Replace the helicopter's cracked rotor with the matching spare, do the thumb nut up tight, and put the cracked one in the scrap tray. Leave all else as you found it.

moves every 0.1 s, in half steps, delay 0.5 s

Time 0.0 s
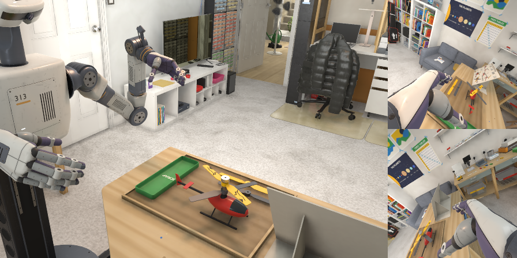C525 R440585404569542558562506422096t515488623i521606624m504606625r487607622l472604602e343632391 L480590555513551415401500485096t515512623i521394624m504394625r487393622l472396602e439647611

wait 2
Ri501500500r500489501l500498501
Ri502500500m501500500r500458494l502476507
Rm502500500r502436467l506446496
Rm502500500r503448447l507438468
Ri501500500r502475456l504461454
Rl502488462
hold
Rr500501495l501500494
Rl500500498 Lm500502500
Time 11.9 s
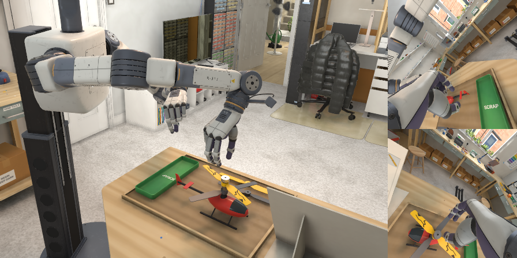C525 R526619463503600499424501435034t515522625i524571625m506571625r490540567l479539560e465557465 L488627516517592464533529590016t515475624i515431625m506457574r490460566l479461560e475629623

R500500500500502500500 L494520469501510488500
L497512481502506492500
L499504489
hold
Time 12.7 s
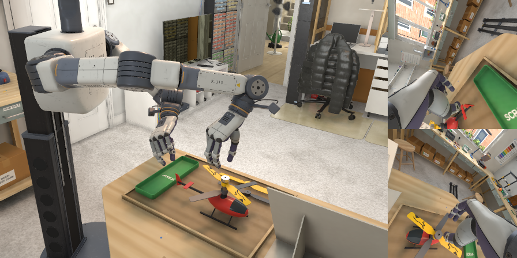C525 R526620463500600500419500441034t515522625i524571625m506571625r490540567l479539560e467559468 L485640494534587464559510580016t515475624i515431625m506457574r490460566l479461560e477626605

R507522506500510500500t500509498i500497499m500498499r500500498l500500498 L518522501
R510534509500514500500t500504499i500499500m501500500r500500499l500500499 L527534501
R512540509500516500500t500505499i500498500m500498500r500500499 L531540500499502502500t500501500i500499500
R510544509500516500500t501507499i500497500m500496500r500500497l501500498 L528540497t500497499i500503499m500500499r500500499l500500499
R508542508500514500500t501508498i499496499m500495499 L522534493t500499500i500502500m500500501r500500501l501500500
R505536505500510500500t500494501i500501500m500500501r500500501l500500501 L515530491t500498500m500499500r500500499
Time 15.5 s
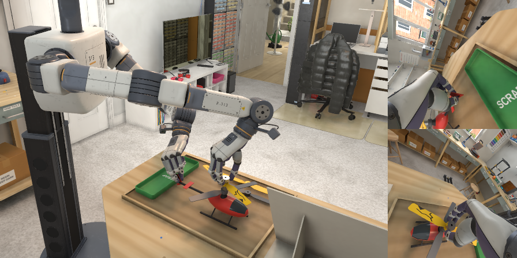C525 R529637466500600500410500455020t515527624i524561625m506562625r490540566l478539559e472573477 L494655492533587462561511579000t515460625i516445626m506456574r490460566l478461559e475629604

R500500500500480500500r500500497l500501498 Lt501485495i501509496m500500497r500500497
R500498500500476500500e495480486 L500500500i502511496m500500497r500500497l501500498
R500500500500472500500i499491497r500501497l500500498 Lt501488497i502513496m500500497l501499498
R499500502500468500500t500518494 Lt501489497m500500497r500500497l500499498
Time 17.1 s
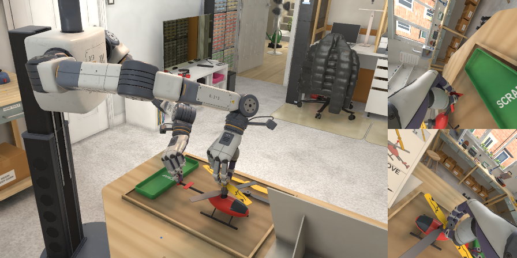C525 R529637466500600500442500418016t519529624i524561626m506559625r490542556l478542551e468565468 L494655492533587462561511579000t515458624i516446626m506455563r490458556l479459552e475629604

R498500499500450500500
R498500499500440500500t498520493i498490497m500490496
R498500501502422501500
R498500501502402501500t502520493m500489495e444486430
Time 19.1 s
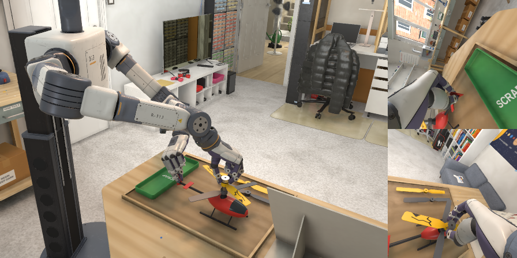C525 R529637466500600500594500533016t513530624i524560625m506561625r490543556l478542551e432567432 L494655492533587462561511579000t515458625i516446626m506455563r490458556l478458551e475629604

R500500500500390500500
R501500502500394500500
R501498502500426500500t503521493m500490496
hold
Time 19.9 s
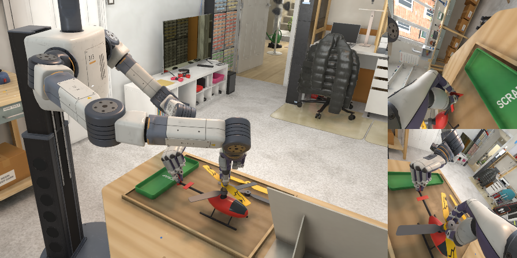C525 R529637466500600501492499600016t514529624i524560625m506561625r490543556l478542551e456585452 L494655492533587462561511579000t515458625i516446626m506455563r490458556l478458551e474628604

R500498500
Rt501513497i498494498m500494498
R500500500500502500500t500502500i500499500m500499500
R500500500500506500500t500498500i500502500m500502500
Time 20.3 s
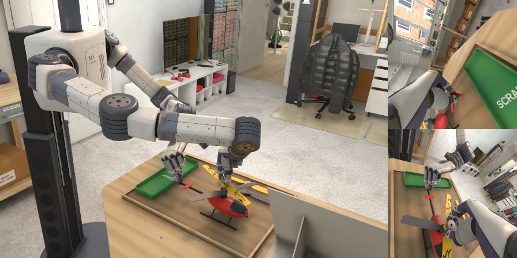C525 R529637466500600500486500599016t515529624i524560625m506561625r490543556l478542551e458584453 L494655492533587462561511579000t515458625i516446626m506455563r490458556l478458551e474628604

R500500500500514500500t500497500i500504500m500504500
R501500498500532500500t500495500i500507500m500508500r500499501l500499501e468498463
R501500498498570499500i500507500m500507500r500497503l500500503
R499500498498598499500t500498500m500504500r500498506l500499504
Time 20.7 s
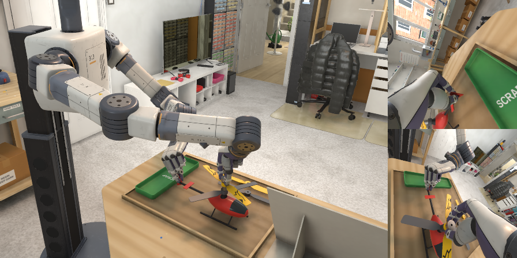C525 R529637466500600500486500599018t515528624i524561625m507561626r490543556l478542551e457584453 L494655492533587462561511579000t515458625i516446626m506455563r490458556l478458551e474628604

R496498499501604498500t500501500i500502500l501498506e406490426
R498498501502600499500r500500503 Lt502489496i503514494r500499500
R499500502502588499500r500500502l500499502e444474463
R501500502501578498500r500500502l500500502
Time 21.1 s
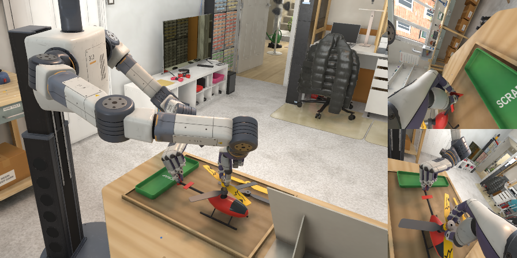C525 R529637466500600499505501600027t515525624i524566625m507567626r490542556l478542551e450584445 L494655492533587462561511579000t515458624i516446626m506455563r490458556l478458551e475629604

R502498501501574498500r500500502
R500500500501572498500r500500502
R500500500500572500500r500500502e499474498
R500500500500572500500r500500502l501499501
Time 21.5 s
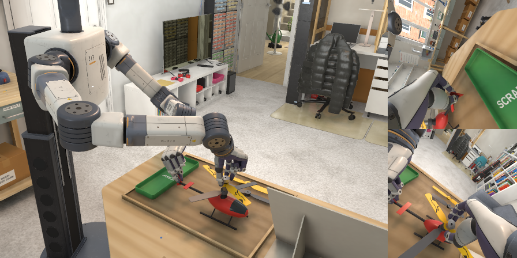C525 R529637466499600499576501564030t515525624i524569625m507569626r490540562l478539558e433581433 L494655492533587462561511579000t516459625i518447626m506455563r490457556l478458551e475629604

R502500501500578500500
R502500501500588500500
R502500501500594500500e550500530
R502500501500604500500
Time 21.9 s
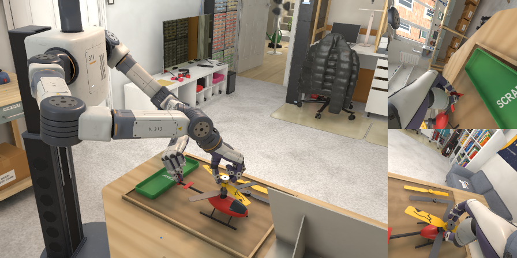C525 R529637466500600500599501515030t515525624i524569625m507569626r490540565l478540559e430576431 L494655492533587462561511579000t516459625i518447626m506455563r490457556l478458551e475629604

R502500499500612500500e578498556
R502502501498616501500
R502500501498616501500
R500500500499616502500
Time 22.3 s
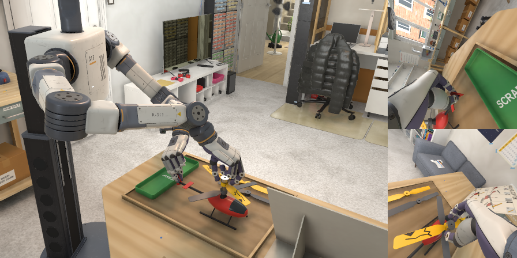C525 R529637466500600500593500462030t515525624i524569625m507569626r490540566l479539560e437575434 L494655492533587462561511579000t516459625i518447626m506455563r490457556l478458551e475629604

R498502501501616502500e569504582
R498504501501616502500e566474588
R499500502499614502500e557470589
R500496500498604499500
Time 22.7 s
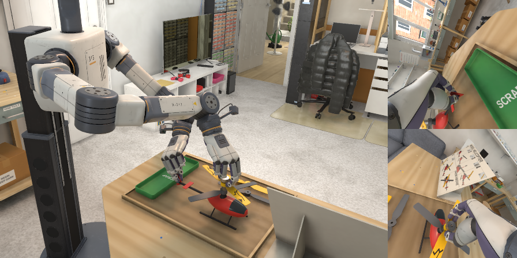C525 R530637466501600500524500403030t515525624i524569625m507569626r490540566l479539560e453577447 L494655492533587462561511579000t516458625i518447626m506455563r490457556l478458551e475629604

R500498500500594500500e538516576
R498502499502566501500
R500500500500530500500e513500530
Lt502489496
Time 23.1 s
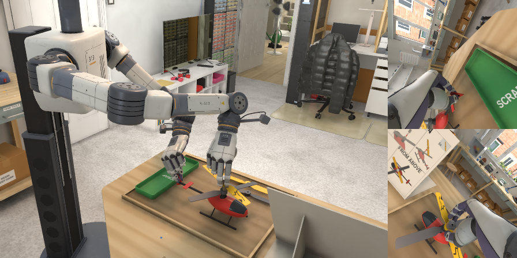C525 R529637466500600500442500419030t515525624i524569625m507569626r490540566l479539560e466574465 L494655492533587462561511579000t516458625i518447626m506455563r490457556l478458551e475629604

R501498498500500500500
hold
Rt500501500i500498500m500498500
Rt500505500i500495500m500494500
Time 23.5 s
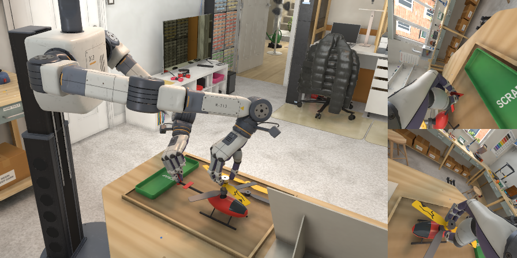C525 R529637466500600500410500456030t515525624i524569625m507569626r490540566l479539560e472576477 L494655492533587462561511579000t516458625i518447626m506455563r490457556l478458551e475629604

R500502500500498500500i500495500
R500502500500496500500t500504500i500494500m500494500
Rt500504500i499494500m500499499
R500500500500498500500t500499500i499494500
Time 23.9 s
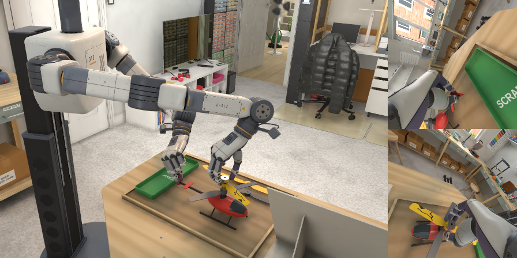C525 R529637466500600500410500456030t515525624i524569625m507569626r490540566l479539560e472576477 L494655492533587462561511579000t517459624i518447626m506455563r490457556l478458551e475629604

R498500499500496500500t500503499i499498499m500497498
R498500499500496500500t501507498i499497499m500494499r500500498l500501498
R500500500500496500500t501509498r500500497l501500497
R500500500500472500500t501509498i500497499
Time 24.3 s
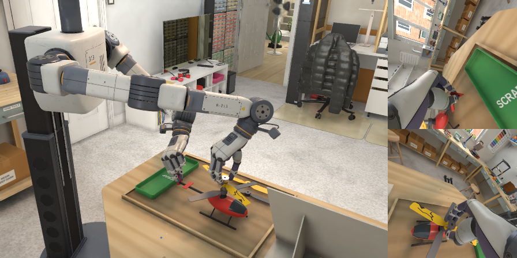C525 R529637466500600500411500454020t515529625i524563626m507564626r490540566l479539560e472576476 L494655492533587462561511579000t517459625i518447626m506455563r490457556l478458551e475629604

R500500500500432500500t501510497m499495498r500500497l501500497
R501500498500406500500i500496498r500500497
R499500498500392500500l500500497e459454429
R499500498500386500500t499511497i499496499m500495498r500500497l500500498
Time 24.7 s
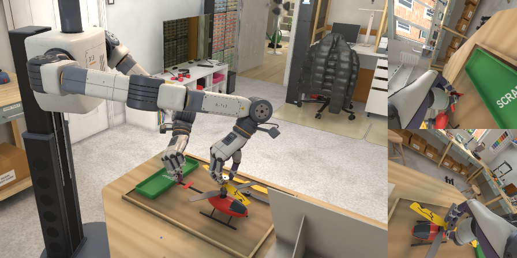C525 R529637466500600500412500452019t515528624i524562626m507563625r490540565l479539559e471575475 L494655492533587462561511579000t517459624i518447626m506455563r490457556l478458551e475629604

R500500500500386500500t499513497i499496499m500494498l500500498 Lt503489496
R500500500502386501500r500501497l500501498e437474426
R500500500502384501500l500501498
R500500500500386500500e424488428
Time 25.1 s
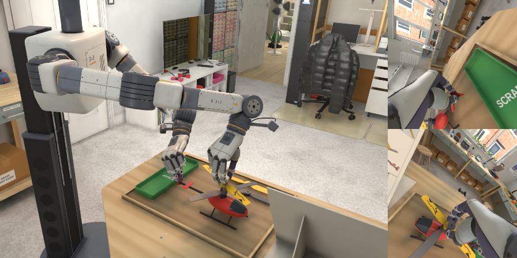C525 R529637466500600500449500414018t516529624i524561625m506562625r490540561l479539556e465568462 L494655492533587462561511579000t517459624i518447626m506455563r490457556l478458551e475629604

R500500500500386500500
R501500498502390501500r500501499l500501499e426504443
R501500498502402499500e440498460
R501500498502414499500e457492474
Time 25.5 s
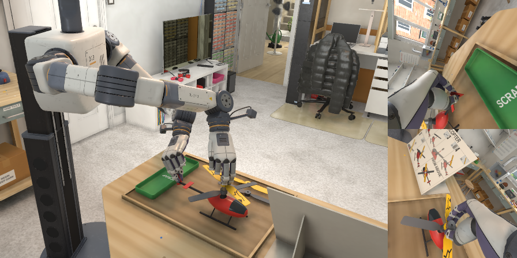C525 R529637466499600500533500405017t516529624i524561625m506562625r490540558l479540553e451563446 L494655492533587462561511579000t517459624i518447626m506455563r490457556l478458551e475629604

R501500498502422501500t498512496r499501499l500501499
R501500496502434501500
R503500497502438499500
R504500499502440499500e494536492
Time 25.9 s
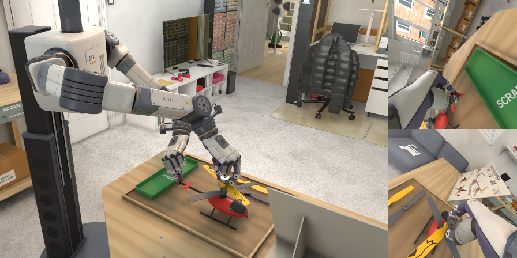C525 R529637466499600499595501468017t516530624i524562625m506562625r490541557l478541551e437562435 L494655492533587462561511579000t517459624i518447626m506455563r490457556l478458551e475629604

R505500497502438501500e501554496
R503500497502434501500e508570502 Le502504501
R502500499502432501500e518572509 Le502500501
R502500499502422501500e535572524
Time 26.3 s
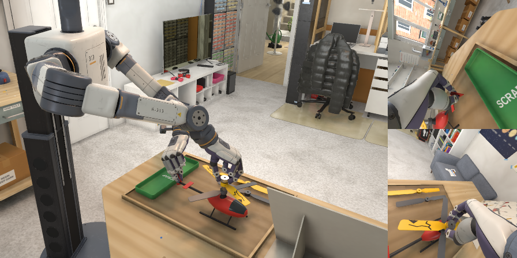C525 R529637466499600499599501516017t515530624i524562625m506562625r490542556l478542551e432563432 L494655492533587462561511579000t517459624i518447626m506455563r490457556l478458551e475629604

R502500499501408502500
R502502499501396502500
R504500501501392502500t497511497i499494498r500501500
R501500502501404502500
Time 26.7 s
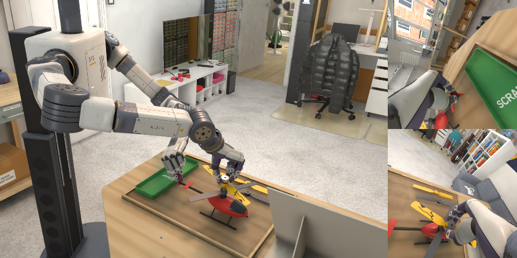C525 R529637466500600499580500560017t515530624i524562625m506562625r490542556l478542551e433576432 L494655492533586462561511579000t517459624i518447626m506455563r490457556l478458551e475629604

R501500502501442502500
R499500502501480502500
hold
hold
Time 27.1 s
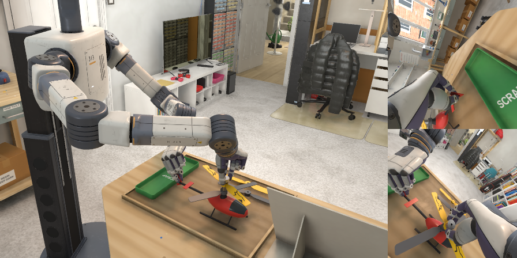C525 R529637466501600499522501598017t515531624i524563625m506562625r490542556l478542551e449584445 L494655492533586462560511579000t517459624i518447626m506455563r490457556l478458551e475629604

R501500502t499507498i499496499m500495498
R501500502499506502500t500502500i500499500m500498500
R501500502499512502500t500498500i500501500m500501500
R500500500502524501500t500497500i500503500m500503500
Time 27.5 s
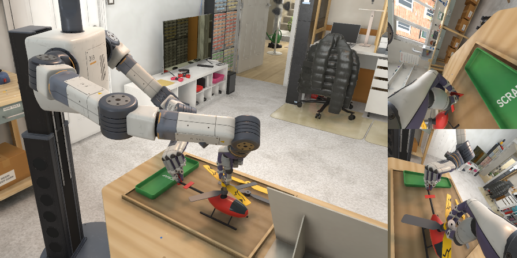C525 R529637466501600500486501599017t514530624i524562625m506563626r490543556l478542551e457584452 L494655492533586462560511579000t517459624i518447626m506455563r490457556l478458551e475629604

R500502500502560501500t500496500i500504500m500504500
R500502500500594500500e414500420
R498498499500604500500i500502500m500502500
R498498501502600499500e418478441
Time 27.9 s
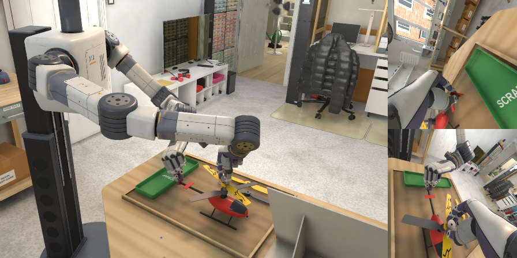C525 R529637466500600499490501599019t514529624i525563625m506564626r490543556l478542551e456584451 L494655492533586462560511579000t517459624i518447626m506455563r490457556l478458551e475629604

R499500504502592499500
R501500504502582499500i500501500m500502500r500500501l500500501
R501502502502574499500t501500500i499501500r500498504l500498504e474474483
R500500500500572500500r500499503l500499503
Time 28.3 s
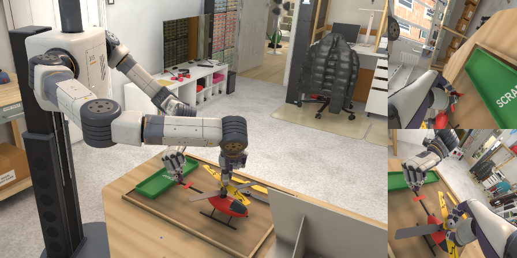C525 R529637466499600498546502589027t514526624i525567626m506567626r490543556l478542551e441583438 L494655492533587462561511579000t517459624i518447626m506455563r490457556l478458551e475629604

R500500500500572500500t501499500r500498506l501499504e497474497
R502500501500572500500m500500499r500499505
R501500502500576500500r500500504l501498504
R502500501500584500500r500500502e529494516
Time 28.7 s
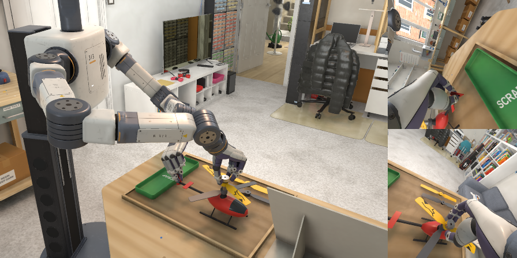C525 R529637466500600499586501550028t514526624i525568625m506568626r490543556l478542551e431578431 L494655492533587462561511579000t517459624i518447626m506455563r490457556l478458551e475628604

R502500499500594500500r500500502l501499503
R502500501500602500500r500500502l500500502
R502500501500610500500r500500502e572502550
R502502501498614499500l500500501
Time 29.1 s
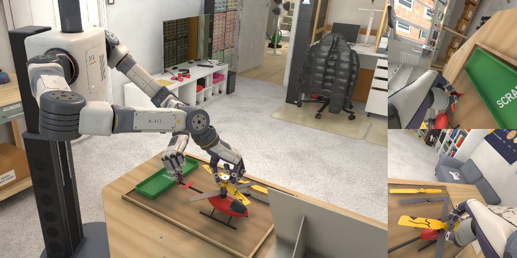C525 R529637466499600499600501499029t515525624i524568625m506569625r490540563l478540556e432574431 L494655492533587462561511579000t517459624i518447626m506455563r490457556l478458551e475629604

R500502500498616501500
R499502502499618502500e577514578
R499500502501616502500
R498502501501616504500e565496585
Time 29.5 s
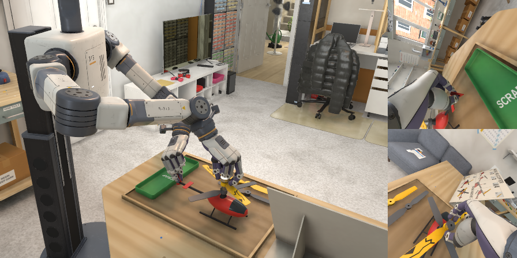C525 R529637466500600501575500434029t515525624i524568625m506569625r490540565l479539559e443574439 L494655492533587462561511579000t517459624i518447626m506455563r490457556l478458551e475629604

R498504501501614504500e561478590
R502498501498608499500
R500498500498602499500e541510581
R498502499500578500500e532504568
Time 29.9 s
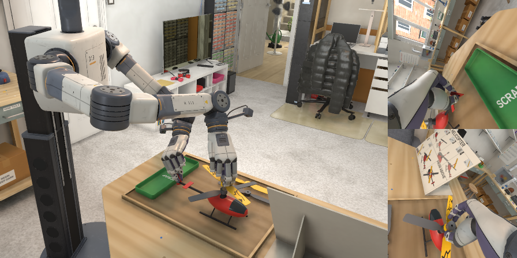C525 R530637466501600500487500401029t515525624i524568625m506569625r490540566l479539560e459577454 L494655492533587462561511579000t517459624i518447626m506455563r490457556l478458551e475629604

R502498499500540500500 Le498502499
hold
hold
R501498498
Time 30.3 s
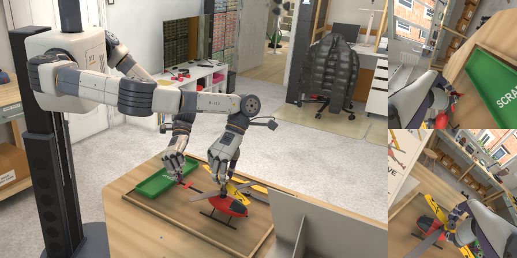C525 R529637466500600500419499441029t515525624i524568625m506569625r490540566l479539560e470576472 L494655492533587462561511579000t517459624i518447626m506455563r490457556l478458551e475629604

Rt500504500i500495500m500496500
R498500499500498500500
R498500499500496500500t500504500i500495500m500496500
Rt500504500i500494500m500496500
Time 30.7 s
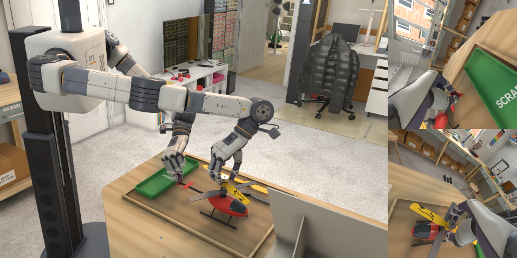C525 R529637467500600500410500456029t515525624i524568625m506569625r490540566l479539560e472577477 L494655492533587462561511579000t517459624i518447626m506455563r490457556l478458551e475629604

R501500498500496500500t500499500i500494500m500496500
Ri500499499m500496500e498488499
R500500500500496500500t500504499i499497499m500499500
Rt501511498i499497499m500498499r500500497l500501498
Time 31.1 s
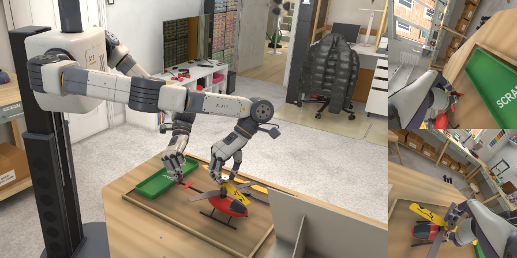C525 R529637466500600500411499455022t515528624i524564626m506566625r490540566l479539560e472577476 L494655492533587462561511579000t517459624i518447626m506455563r490457556l478458551e475629604

R500502500500478500500t501510498i499495499m500497498l501500497
R502500499500440500500r500500497l501501497
R501500498500410500500t500509498i499493498m500495498r500500497l501501497
R498500499500398500500i499493498r500500497
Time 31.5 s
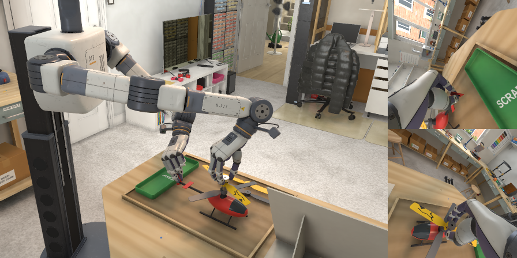C525 R529637466500600500412499453021t515527624i524561626m506563625r490540566l479539560e472575476 L494655492533587462561511579000t517459624i518447626m506455563r490457556l478458551e474628604

R498500499502394501500t500511497i499493498m500494498r500500497l500500498e453460428
R500500500502394501500t500513497r500500497l500500498
R498500499500394500500t500513496l500500498e443468431
R498500499500394500500r500501497l500501498
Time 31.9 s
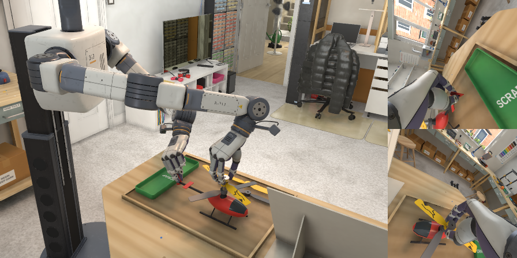C525 R529637466500600499437499422018t515529624i524561626m506563625r490540563l479540556e468571467 L494655492533587462561511579000t517459624i518447626m506455563r490457556l478458551e474628604

R498500499502394501500l500501498e433484433
R500500500502394501500
R500500500500396500500r500501498l500501499e430500442
R501502498500394500500
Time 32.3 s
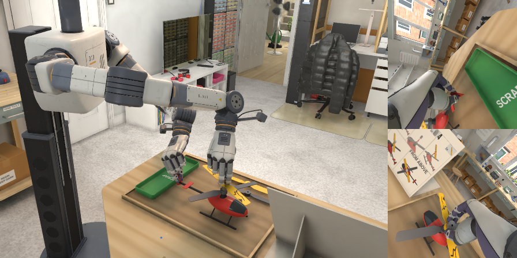C525 R529637466500600500502500400017t515529624i524560625m506562625r490540560l479540554e457564452 L494655492533587462561511579000t517459624i518447626m506455563r490457556l478458551e475629604

R501500498502400499500e442506460
R499500496502416499500e462492478
R501500496502430501500
R502502499502436501500
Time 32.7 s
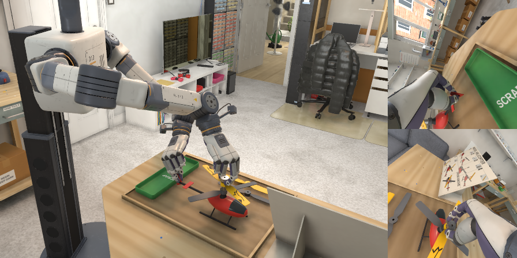C525 R529637466499600500573500432017t515529624i524560626m506562625r490541557l478541552e442562439 L494655492533587462561511579000t517459624i518447626m506455563r490457556l478458551e475629604

R503502497502440501500
R503500495500440500500e496538493
R503500497502440501500e498558493
R503500497502434501500e508568500
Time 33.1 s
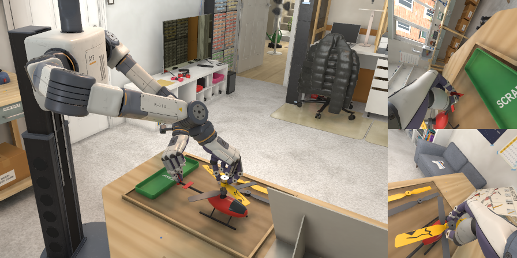C525 R529637467499600499600501500017t515529624i524560626m506563625r490542556l478542551e433561433 L494655492533587462561511579000t517459624i518447626m506455563r490457556l478458551e475629604

R503500497502426501500e522572512 Le502506501
R502500499502416501500t498513497i499493498r499501500
R502500499503406503500
R502500499501398502500
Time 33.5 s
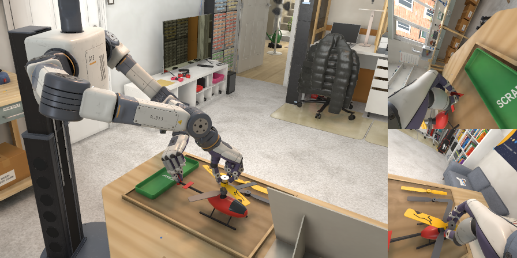C525 R529637466500600498592501540017t516529624i524560626m506562625r490542556l478542551e432569432 L494655492533587462561511579000t517459624i518447626m506455563r490457556l478458551e474629604

R504500501502396501500
R504502501501402502500
R501500502501438502500i498491497
R501500504501476502500 Lt503488496i500512495
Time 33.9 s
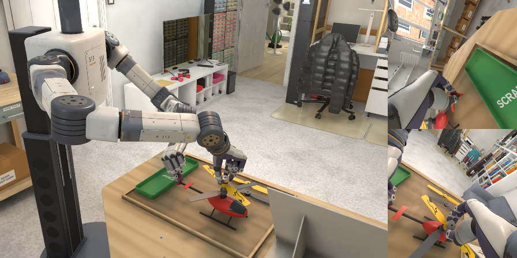C525 R529637466500600499554501584017t516529624i524561626m506562625r490542556l478542551e440581437 L494655492533586462561511579000t517459624i518447626m506455563r490457556l478458551e475629604

hold
hold
Rt499509498i498493498m500496499
R501500502501504502500t500504499i499497499m500498499
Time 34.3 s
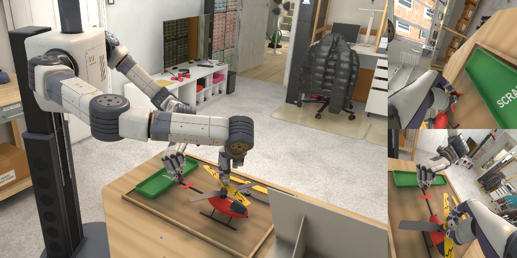C525 R529637466501600499486501599017t515530624i525561626m506563625r490543556l478542551e458582453 L494655492533586462560511579000t517459624i518447626m506455563r490457556l478458551e475629604

R501500502501512502500t500499500i500501500m500501500
R501502502500524500500t500497500i500503500m500503500
R500502500500558500500t500495500i500505500m500505500e446500438
R500500500500592500500t500495500i500508499m500505500r500499504l500499501
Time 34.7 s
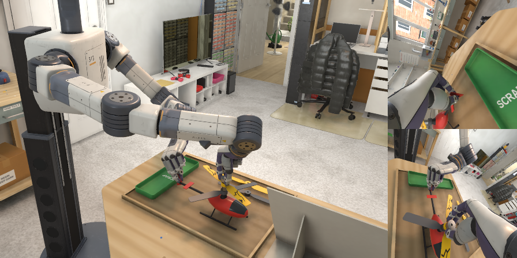C525 R529637466500600499481501598017t515530624i525561626m506563625r490543556l478542551e459582454 L494655492533587462561511579000t516459624i516447625m506455563r490457556l478458551e475629604

R498500501502602501500t500497500i499506499m500503500l501497503
R498498501502602499500t501500500i499503500r501497504l501497504e413482436
R499498502502594499500i499500500r500499505l501499505
R501498504502582499500t500501500i500499500r500499505l500500504e452466469
